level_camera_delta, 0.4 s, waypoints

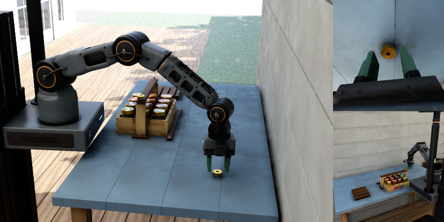R 168 657 1292, 0 100 0, 100 0 -1, 44. Base. Camera 1492, 0 34 94, 100 -1 0

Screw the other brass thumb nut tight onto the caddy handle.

R500521500 B500500500
